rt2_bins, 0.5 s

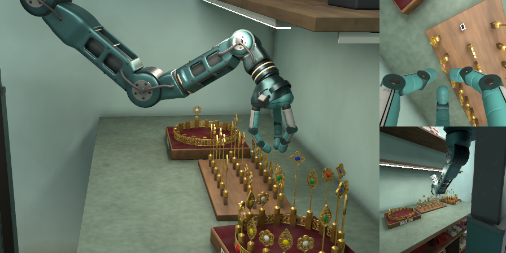R 620 -245 148, 11 -10 -99, -57 81 -14, 21, tips 0 -19 153, 17 10 153, -16 9 153. Base. Camera 305 -1393 534, 10 95 -28, 100 -9 1

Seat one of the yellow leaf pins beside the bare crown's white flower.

0 135 88 108 147 148 113 219 128 128 128 128 128 128 128 128 128 128 128 128
